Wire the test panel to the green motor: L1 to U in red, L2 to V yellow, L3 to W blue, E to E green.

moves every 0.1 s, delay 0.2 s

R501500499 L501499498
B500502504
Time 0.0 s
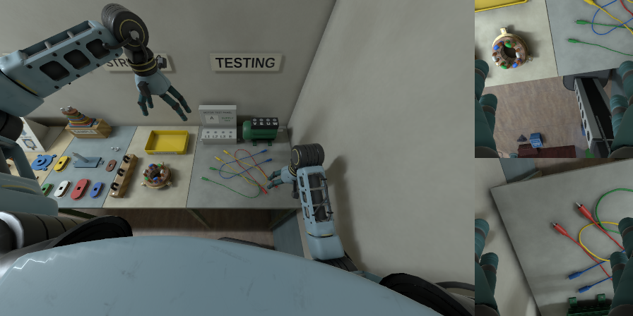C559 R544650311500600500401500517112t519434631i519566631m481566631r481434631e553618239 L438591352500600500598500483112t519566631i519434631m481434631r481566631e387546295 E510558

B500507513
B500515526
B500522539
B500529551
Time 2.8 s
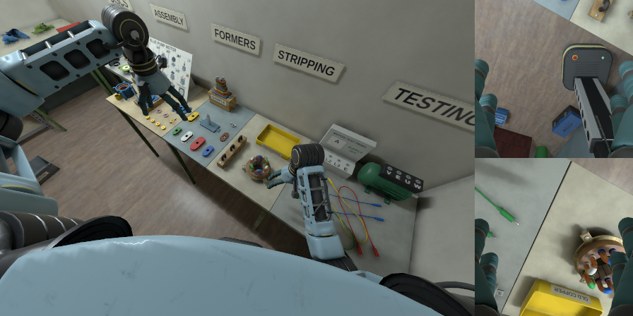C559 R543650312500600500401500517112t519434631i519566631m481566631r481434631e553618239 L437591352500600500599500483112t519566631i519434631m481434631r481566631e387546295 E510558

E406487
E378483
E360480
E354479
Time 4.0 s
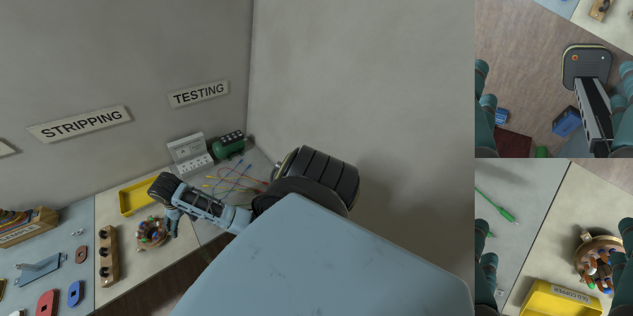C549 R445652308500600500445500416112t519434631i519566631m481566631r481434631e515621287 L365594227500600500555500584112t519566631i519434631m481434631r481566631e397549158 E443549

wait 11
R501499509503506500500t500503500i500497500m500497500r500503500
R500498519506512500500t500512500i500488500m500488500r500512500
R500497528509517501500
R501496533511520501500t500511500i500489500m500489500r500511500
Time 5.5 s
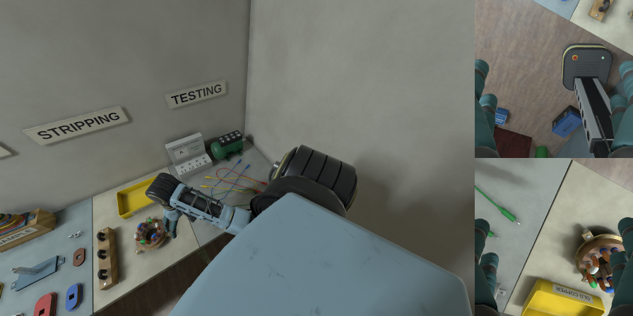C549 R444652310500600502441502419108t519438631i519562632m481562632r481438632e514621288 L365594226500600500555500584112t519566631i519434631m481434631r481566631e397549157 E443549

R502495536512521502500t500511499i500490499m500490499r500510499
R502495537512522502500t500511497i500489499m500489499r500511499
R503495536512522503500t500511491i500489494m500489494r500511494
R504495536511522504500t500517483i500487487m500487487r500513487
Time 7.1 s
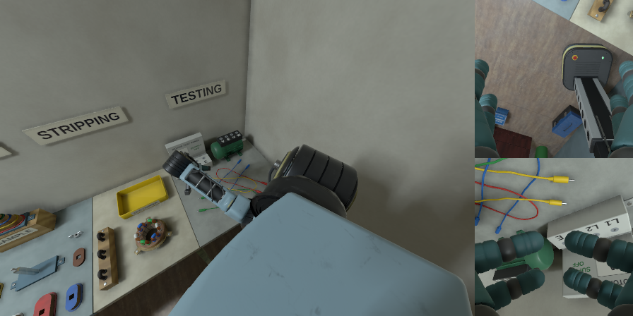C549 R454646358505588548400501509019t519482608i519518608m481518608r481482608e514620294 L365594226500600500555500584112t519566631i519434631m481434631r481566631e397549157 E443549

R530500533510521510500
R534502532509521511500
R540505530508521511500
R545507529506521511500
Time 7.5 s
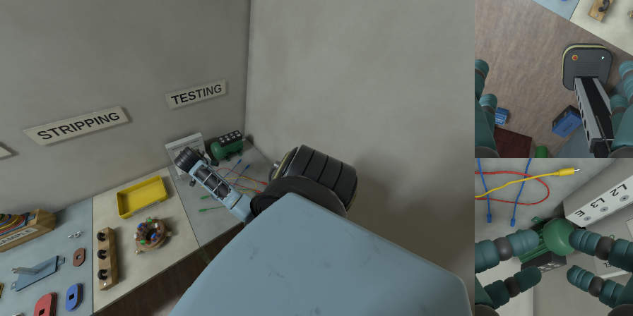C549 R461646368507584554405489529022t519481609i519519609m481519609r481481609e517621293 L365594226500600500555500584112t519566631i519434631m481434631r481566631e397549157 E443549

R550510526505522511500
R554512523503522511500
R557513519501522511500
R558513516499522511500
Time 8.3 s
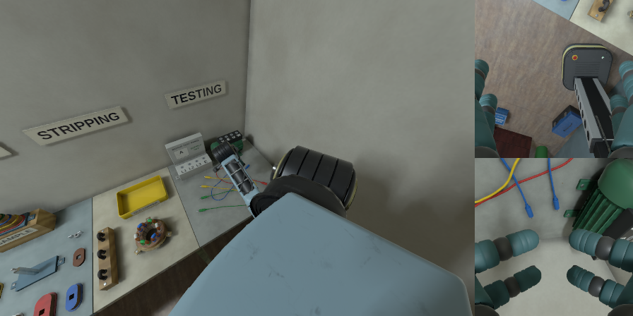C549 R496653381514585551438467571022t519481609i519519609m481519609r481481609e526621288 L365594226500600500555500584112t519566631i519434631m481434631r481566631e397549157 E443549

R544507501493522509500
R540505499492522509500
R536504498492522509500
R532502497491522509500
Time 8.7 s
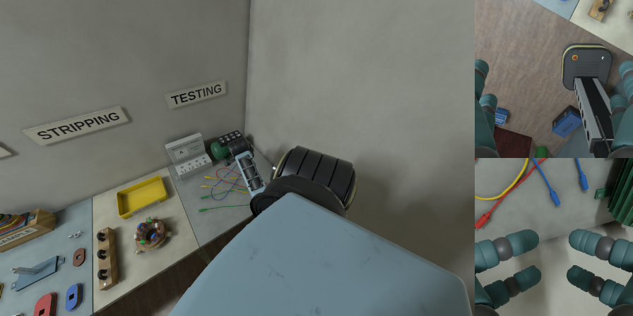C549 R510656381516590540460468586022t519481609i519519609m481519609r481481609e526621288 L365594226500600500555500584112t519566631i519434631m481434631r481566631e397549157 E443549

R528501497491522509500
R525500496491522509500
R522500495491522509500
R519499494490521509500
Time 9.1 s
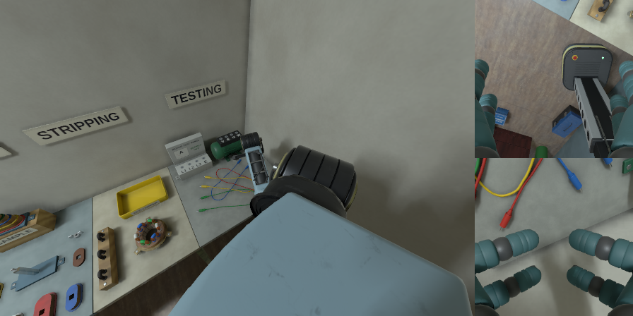C549 R519656380514595528486474596022t519481609i519519609m481519609r481481609e523621291 L365594226500600500555500584112t519566631i519434631m481434631r481566631e397549157 E443549

R516498493490521509500
R514497493489521509500
R511496493489520509500
R509495493489519509500
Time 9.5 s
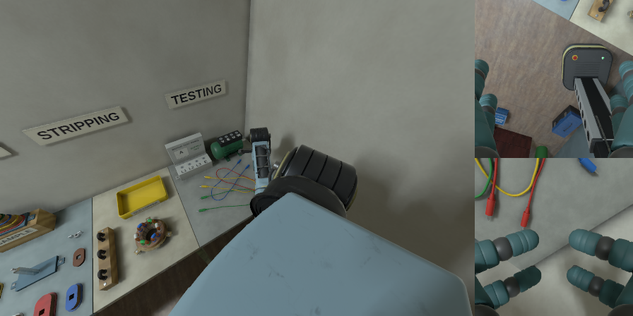C549 R523656378510598516508484598022t519481609i519519609m481519609r481481609e520620295 L365594226500600500555500584112t519566631i519434631m481434631r481566631e397549157 E443549

R506495493490517508500
R504496494491515507500
R503497495494510505500
hold
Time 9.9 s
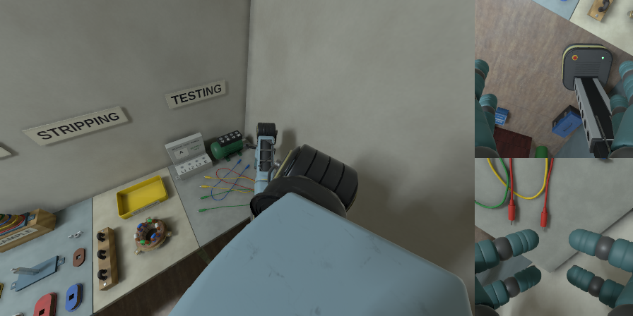C549 R525655376502600503528497596022t519481609i519519609m481519609r481481609e517619300 L365594226500600500555500584112t519566631i519434631m481434631r481566631e397549157 E443549

hold
hold
hold
hold
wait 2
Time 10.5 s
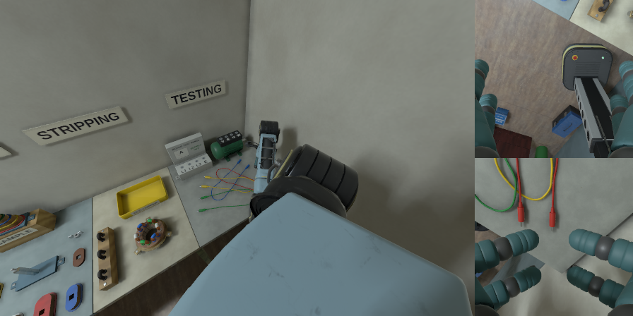C549 R526655375500600500533500595022t519481609i519519609m481519609r481481609e517619302 L365594226500600500555500584112t519566631i519434631m481434631r481566631e397549157 E443549

hold
R501501499 L501501499
R501506499e499507501 L501507499e500507501
R501515499e499516501 L501515499e500516501
R501524500e499524501 L501524499e500524501
R501531500e500528500 L501531499e500529501
R501534500e500529500 L501534500e500531500
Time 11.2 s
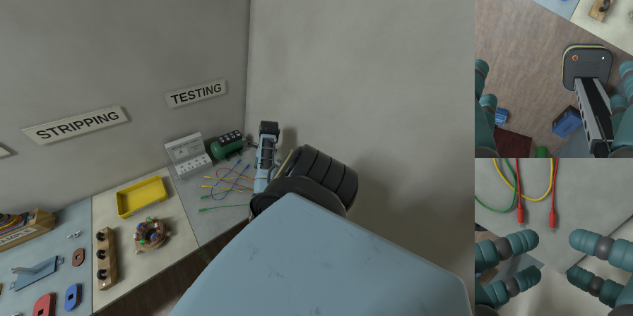C549 R526655375500600500533500595022t519481609i519519609m481519609r481481609e517619302 L365594226500600500555500584112t519566631i519434631m481434631r481566631e397549157 E443549

R501532499e500529500 L501532499e500530501
R501530499e500529500 L501530499e500530501
R501528499e500528501 L501527499e500529501
R501527499e500528501 L501527500e499528501
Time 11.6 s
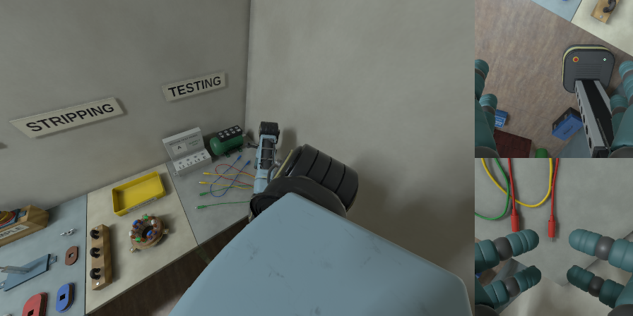C549 R526656375500600500533500595022t519481609i519519609m481519609r481481609e517619301 L365595226500600500555500584112t519566631i519434631m481434631r481566631e397549157 E443549

R501527500e500528501 L501527500e499528501
R501528500e500528501 L501527500e500528501
R501525500e500528502 L501524499e500528501
R500519499e499525502 L501518499e500524501
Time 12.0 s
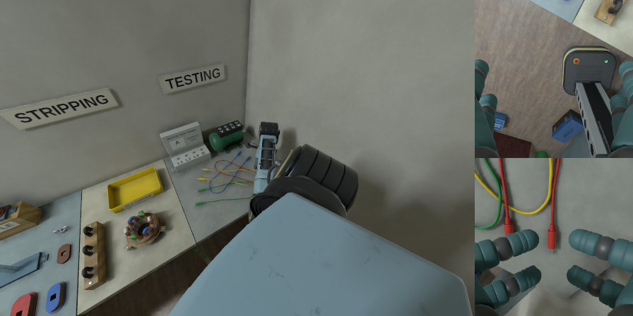C549 R526656375500600500533500595022t519481609i519519609m481519609r481481609e517619301 L365595226500600500555500584112t519566631i519434631m481434631r481566631e397549157 E443549

hold
hold
R501501500
hold
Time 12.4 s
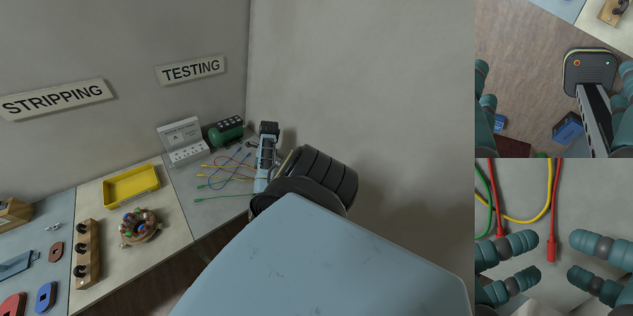C549 R526654375500600500533500595022t519481609i519519609m481519609r481481609e517619302 L365593226500600500555500584112t519566631i519434631m481434631r481566631e397549157 E443549

hold
hold
R505508498500501500500
R509516496500502500500
R512525495500503500500
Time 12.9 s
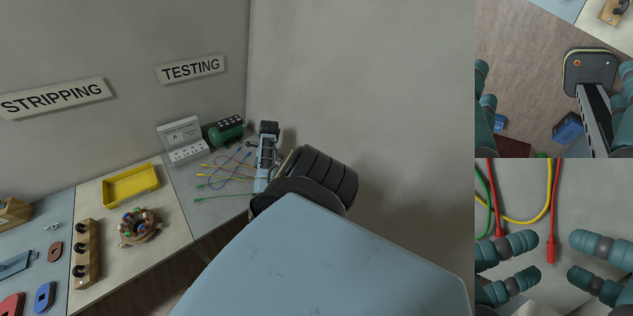C549 R526655375500600500533500594022t519481609i519519609m481519609r481481609e517619302 L365593226500600500555500584112t519566631i519434631m481434631r481566631e397549157 E443549

R513530495500503500500
R510531496
R506528498
R501519499
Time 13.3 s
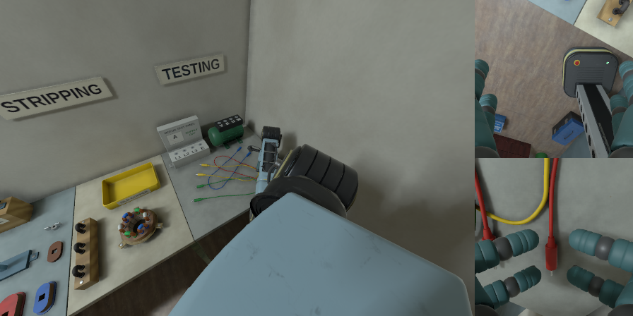C549 R529664374500600500536500593022t519481609i519519609m481519609r481481609e518620299 L365593226500600500555500584112t519566631i519434631m481434631r481566631e397549157 E443549

R498510500
R495504502
R492501503
R489502504
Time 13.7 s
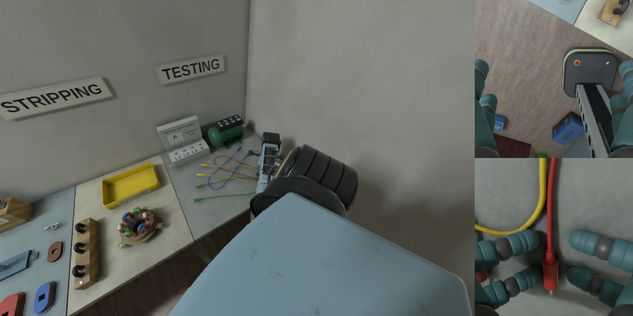C549 R529668374500600500536500593021t519481609i519519609m481519609r481481609e518620299 L365593226500600500555500584112t519566631i519434631m481434631r481566631e397549157 E443549

R488504504 L501500500
R491504503
Rt500499501
hold
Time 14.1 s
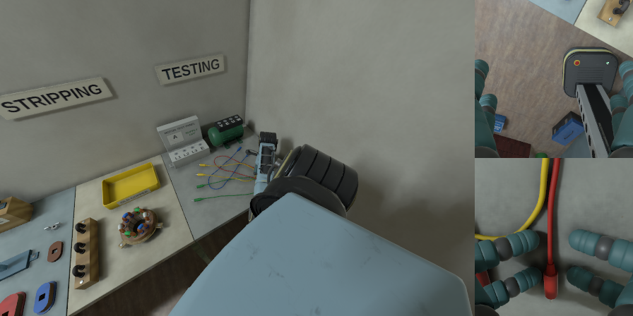C549 R526668376500600500536500593021t519482608i519519608m481519608r481481608e516619300 L365594226500600500555500584112t519566631i519434631m481434631r481566631e397549158 E443549

Rt500498501i500501501m500501501r500499501
hold
hold
Rt500498502i500501502r500499502
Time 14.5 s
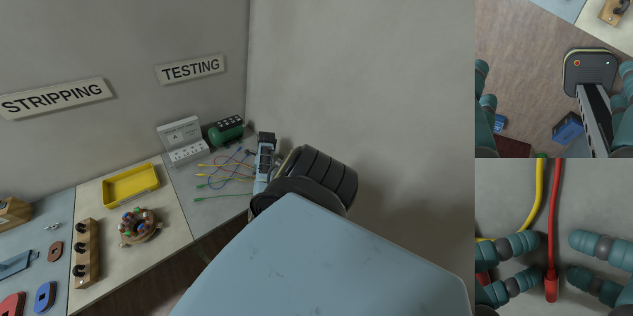C549 R525668376500600500536500593021t519482608i519519608m481519608r481481608e516619300 L365594226500600500555500584112t519566631i519434631m481434631r481566631e397549158 E443549

Rt500504501i500496501m500496501r500504501
hold
Rt500505500i500495500m500495500r500505500
Rt500505500i500495500m500495500r500505500
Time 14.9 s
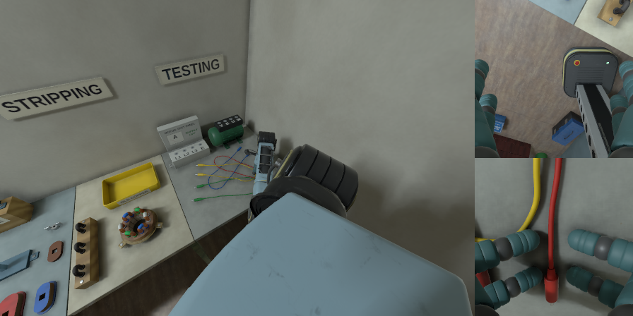C549 R525668376500600500536500593016t519484609i519516609m481516609r481484609e516619300 L365594226500600500555500584112t519566631i519434631m481434631r481566631e397549158 E443549

Rt500504501i500496501m500496501r500504501
Rt500504501i500496501m500496501r500504501
Rt500504501i500496501m500496501r500504501
Rt500504501i500496501m500496501r500504501
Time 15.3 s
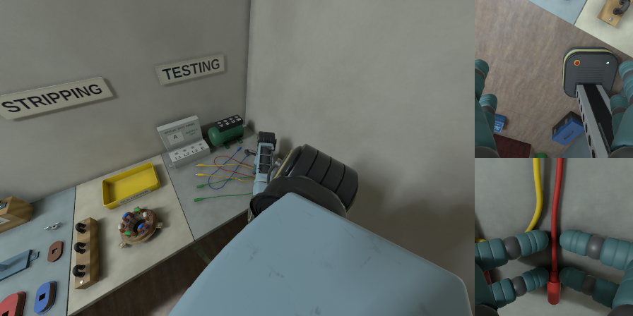C549 R525668376500600500536500593006t519489609i519511609m481511608r481489608e516619300 L365594226500600500555500584112t519566631i519434631m481434631r481566631e397549158 E443549

Rt500505500i500495500m500501500r500499500
Rt500505500i500495500
Rt500505500i500495500
Rt500501499i500497499m500497499r500503499
Rt500505496i500492494m500491495r500509495
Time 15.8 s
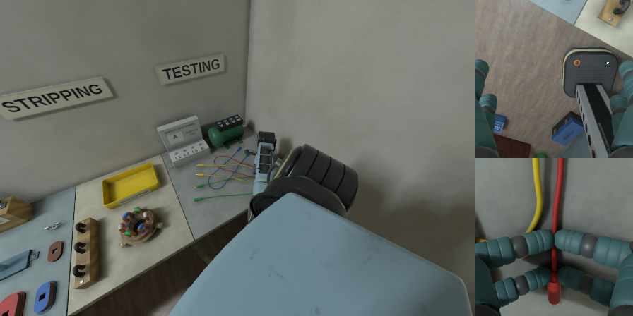C549 R525668376500600500536500593000t519494609i519508609m481511609r481489609e516619300 L365594226500600500555500584112t519566631i519434631m481434631r481566631e397549158 E443549

Rt500508492i500487489m500486490r500514490
R502502500t500509493i500486489m500487490r500513490
R502497500
R502490500i500487490
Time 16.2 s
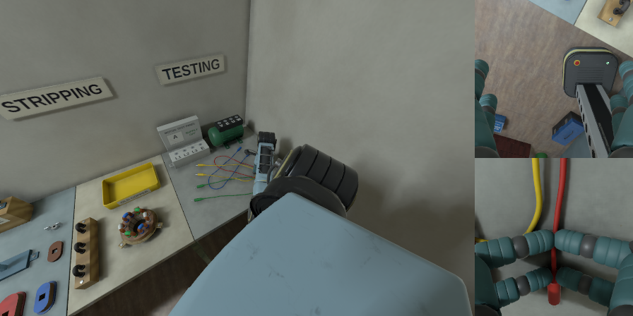C549 R525669376500600500536500593000t519494608i519507608m481508608r481492607e516619300 L365594226500600500555500584112t519566631i519434631m481434631r481566631e397549158 E443549

R502481500
R501476499m500490493r500510493
R501481499m500489492r500511492
R500489499
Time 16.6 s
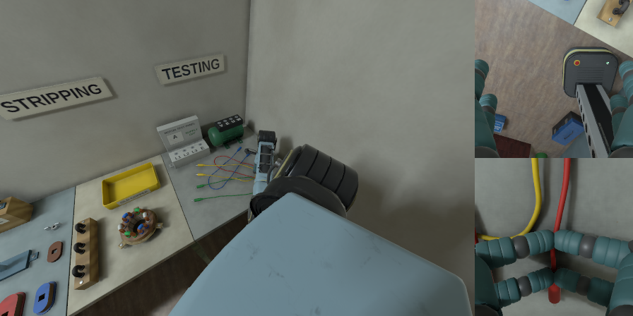C549 R525664375500600500536500593000t519495608i519507608m481507607r481493607e516619300 L365593226500600500555500584112t519566631i519434631m481434631r481566631e397549157 E443549

hold
R501498500
R501499500
hold
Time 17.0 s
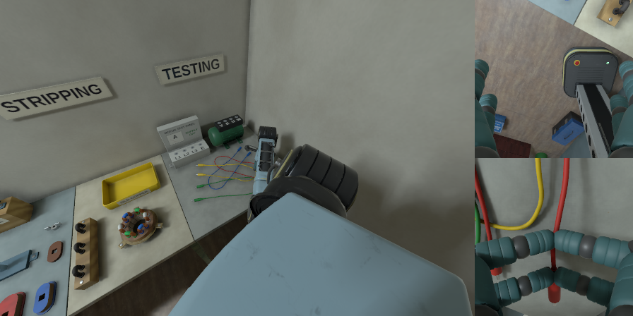C549 R525661375500600500536500593000t519495608i519507608m481507607r481493607e516619301 L365594226500600500555500584112t519566631i519434631m481434631r481566631e397549157 E443549

hold
R497491500500501500500
R492483500501502501500
R485474501503503501500
R477470501505504502500
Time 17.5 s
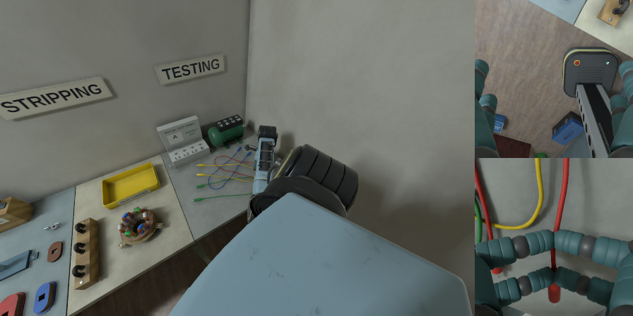C549 R524659376500600500537500593000t519495608i519507608m481507607r481493607e515619301 L365594226500600500555500584112t519566631i519434631m481434631r481566631e397549157 E443549

R469468501506505503500
R461466501507505504500
R452466501509505505500
R445467501511505506500
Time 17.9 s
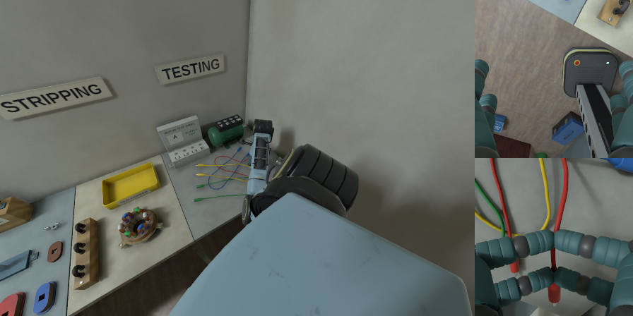C549 R515649376497600507541495591000t519495608i519507608m481507607r481493607e510618300 L365594226500600500555500584112t519566631i519434631m481434631r481566631e397549157 E443549

R439469501512505507500
R436472502513505508500
R434475502514505509500
R433477503515505510500e478494481
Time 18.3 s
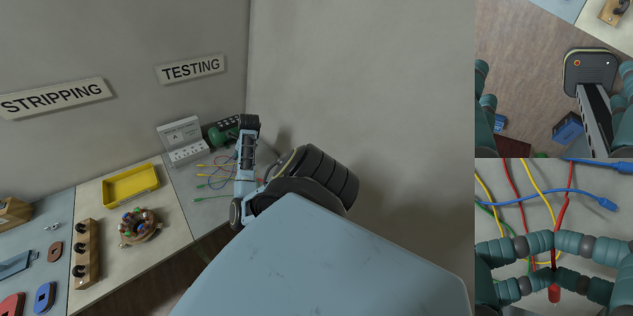C549 R494638377491597521548485587000t519495608i519507608m481507607r481493607e500616296 L365594226500600500555500584112t519566631i519434631m481434631r481566631e397549157 E443549

R432479504516504512500e493499484
R432481504516504513500e507504489
R432484504517504515500e516508493
R432487504517503517500e517508495
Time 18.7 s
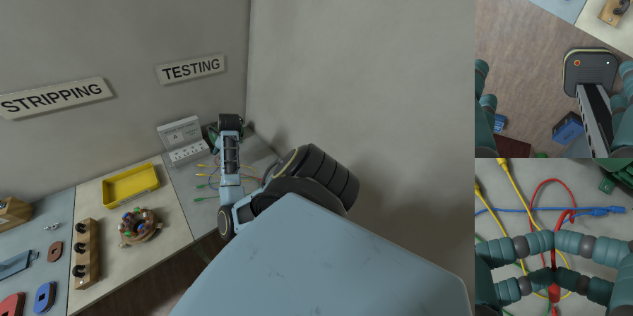C549 R472631379481590539554477581000t519495608i519507608m481507607r481493607e496615291 L365594226500600500555500584112t519566631i519434631m481434631r481566631e397549157 E443549

R434490504517502518500e517507497
R437492504517502519500e510504494
R441494505516501520500e507503493
R446495505516501521500e509503496
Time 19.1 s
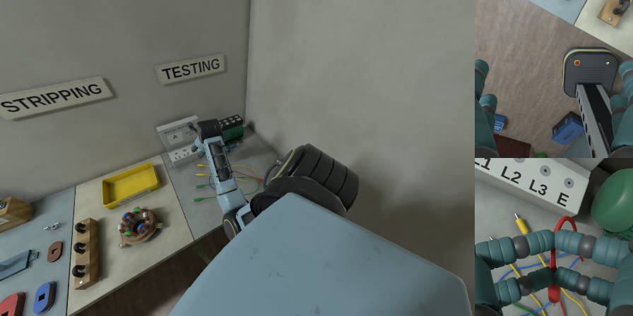C549 R450627381468577555562473574000t519495608i519507608m481507607r481493607e501617290 L365594226500600500555500584112t519566631i519434631m481434631r481566631e397549157 E443549

R451497506515500522500e509503497
R456499507514499522500
R460500508514498523500
R463501508513498523500
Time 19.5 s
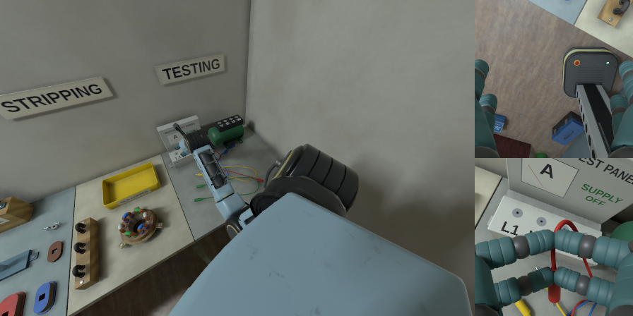C549 R433626384452558566568476569000t519495608i519507608m481507607r481493607e502618289 L365594226500600500555500584112t519566631i519434631m481434631r481566631e397549157 E443549

R468503508512497523500
R472504508512497523500
R476505509511496523500
R479505509510496523500
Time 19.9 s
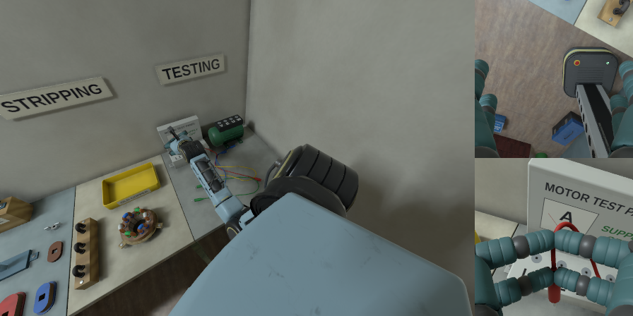C549 R423626386440538571571484569000t519495608i519507608m481507607r481493607e503618288 L365594226500600500555500584112t519566631i519434631m481434631r481566631e397549157 E443549

R483506509509495523500
R487506510509495522500
R492507509507496519500
R496506508505496515500
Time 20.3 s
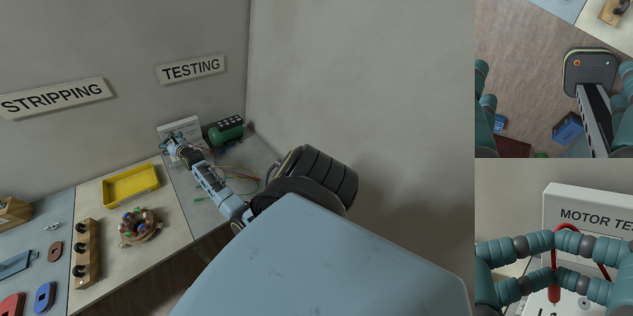C549 R415626389430514570570494571000t519495608i519507608m481507607r481493607e506618294 L365594226500600500555500584112t519566631i519434631m481434631r481566631e397549157 E443549

R499504505503497510500
hold
R501500501
hold
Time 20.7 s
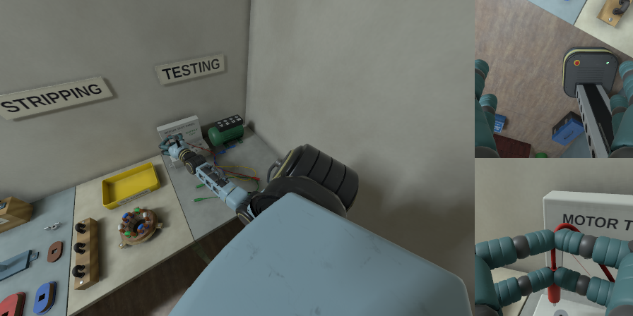C549 R413628390427501568568500573000t519495608i519507608m481507607r481493607e510618301 L365594226500600500555500584112t519566631i519434631m481434631r481566631e397549157 E443549

hold
hold
R505506502
R508513503501500501500
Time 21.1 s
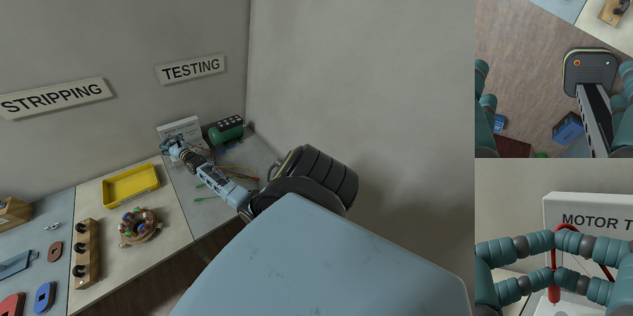C549 R413628391426500568568500574000t519495608i519507608m481507607r481493607e510618302 L365594226500600500555500584112t519566631i519434631m481434631r481566631e397549157 E443549

R508515503
R506513502500500501500
R502509501
R500507501
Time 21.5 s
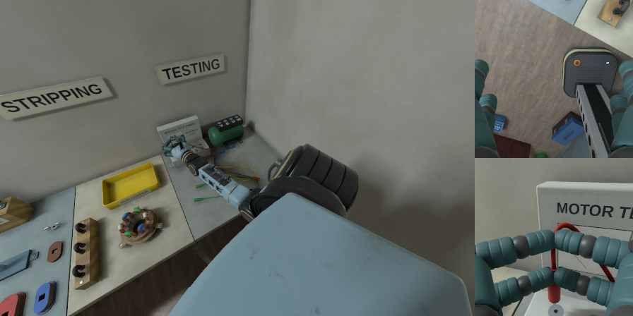C549 R415632391427499568568500574000t519495608i519507608m481507607r481493607e512618304 L365594226500600500555500584112t519566631i519434631m481434631r481566631e397549157 E443549

R499505502
R499505502
hold
R501504500
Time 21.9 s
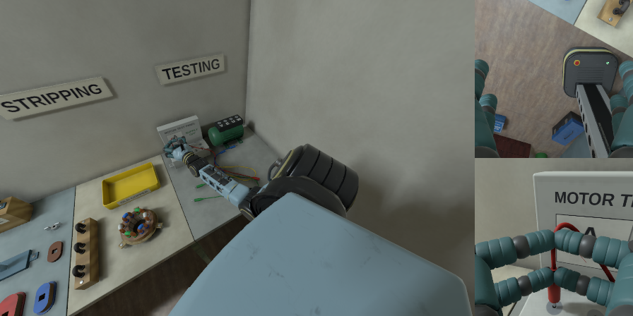C549 R415634392426499568568501574000t519495608i519507608m481507607r481493607e511617305 L365594226500600500555500584112t519566631i519434631m481434631r481566631e397549157 E443549

R501503500
R502504499
hold
hold
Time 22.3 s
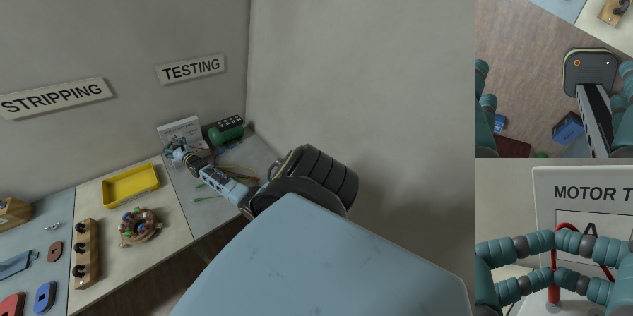C549 R415635392426499568568501574000t519495608i519507608m481507607r481493607e511617305 L365594226500600500555500584112t519566631i519434631m481434631r481566631e397549157 E443549

hold
R501505500
R501508500
R501512500
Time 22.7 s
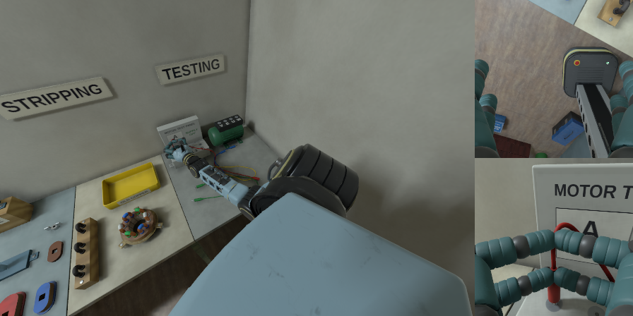C549 R415636392427499568568501573000t519495608i519507608m481507607r481493607e511617306 L365594226500600500555500584112t519566631i519434631m481434631r481566631e397549157 E443549

R502514500
R501515500
R500514501
hold
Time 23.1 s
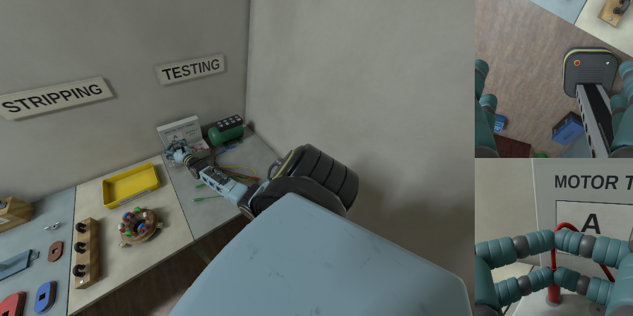C549 R414638393427498568568501573000t519495608i519507608m481507607r481493607e509616307 L365594226500600500555500584112t519566631i519434631m481434631r481566631e397549158 E443549

R499512502
hold
hold
hold
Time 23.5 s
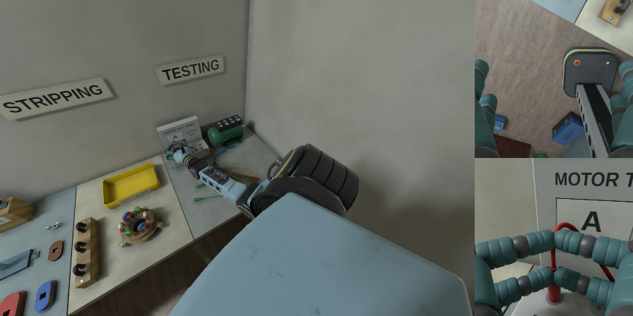C549 R414638394427499568568500573000t519495608i519507608m481507607r481493607e508616309 L364594227500600500555500584112t519566631i519434631m481434631r481566631e396549159 E443549

R500507502
R500502501
R501499501
R501497501
hold
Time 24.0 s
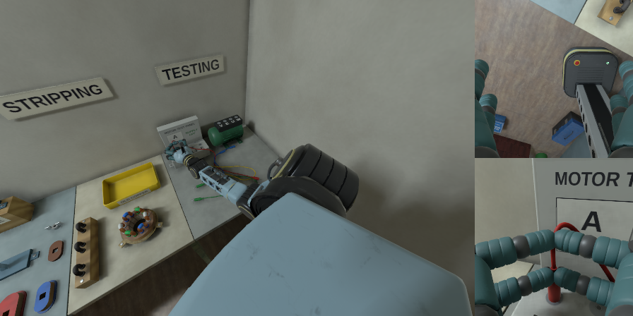C549 R414638393426500568568501574000t519495608i519507608m481507607r481493607e510617307 L365594227500600500555500584112t519566631i519434631m481434631r481566631e396549158 E443549

hold
hold
hold
Rt500506495i500489491m500491493r500509493
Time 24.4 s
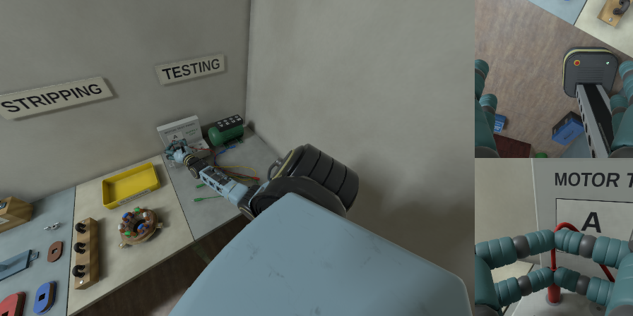C549 R415638392426500568568501574000t519495608i519507609m481507607r481493607e511617306 L365594226500600500555500584112t519566631i519434631m481434631r481566631e397549157 E443549

Rt500499498i500498496m500499497r500501497
Rt500490501i500508500m500509501r500492501
Rt500487501i500512501m500512502r500488502
Rt500488502i500513502m500513503r500487503
Ri500508501m500507502r500492502
Rt500498500i500503500r500497501
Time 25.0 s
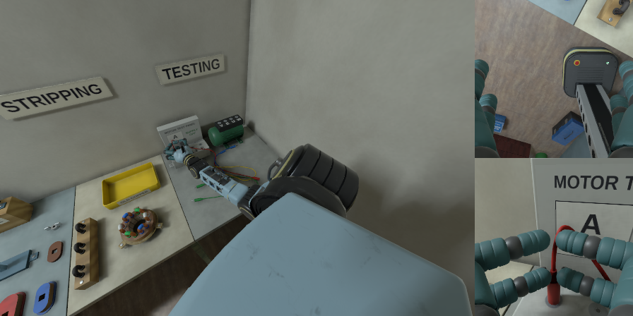C549 R415637392426499568568501574013t519485609i519514609m481514608r481486608e511617306 L365594226500600500555500584112t519566631i519434631m481434631r481566631e397549157 E443549

hold
R502498498500500498500
R506496494499501495500
R512493489498501490500
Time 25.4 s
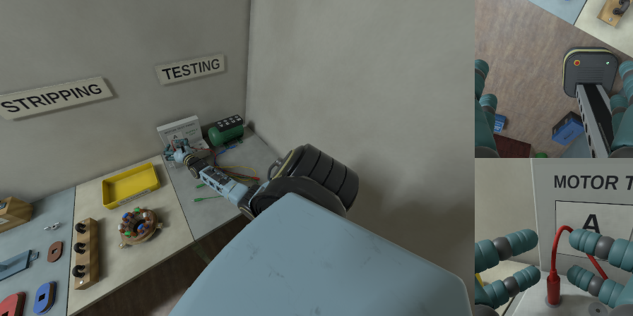C549 R415637392426500568568500574022t519481609i519519609m481519609r481480610e511617306 L365594226500600500555500584112t519566631i519434631m481434631r481566631e397549157 E443549

R518491485497502485500
R523489483497502481500
R528489482496501478500
R532490482496501477500e510505471
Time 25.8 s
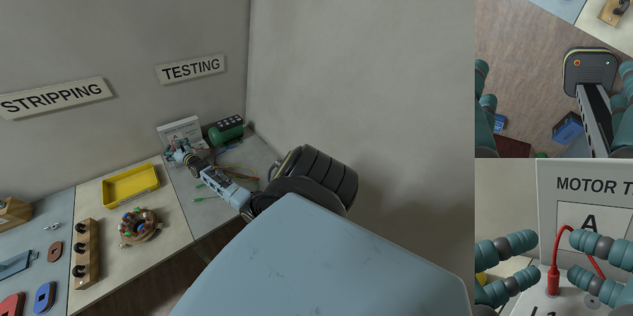C549 R418635389428510568568494573022t519481609i519519609m481519609r481481610e513619297 L365594226500600500555500584112t519566631i519434631m481434631r481566631e397549157 E443549

R535491482495501477500
R537492482494500476500
R538493483493500476500
R539494484493499476500
